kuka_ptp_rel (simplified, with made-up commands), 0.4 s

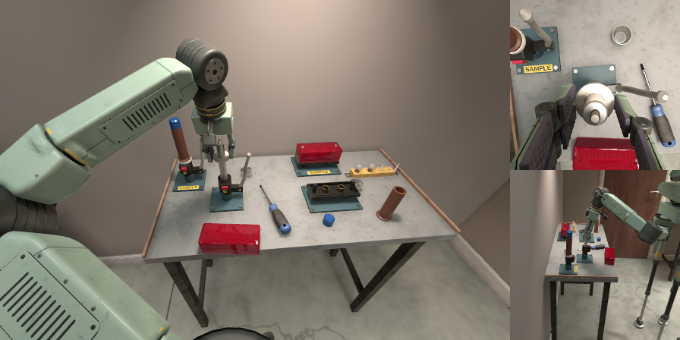R joints -51 105 66 108 79 97 135, 712 -57 1013, 25 -7 -96, -26 -96 0, 44. Torso joints 606. Base. Camera 237 -23 1345, 74 -20 -65, -27 -96 0

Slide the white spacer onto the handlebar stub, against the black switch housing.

PTP_REL {A1 -7.40, A2 -5.60, A3 1.31, A4 14.92, A5 13.16, A6 -10.53, A7 -5.80}
GRIP(41.5)
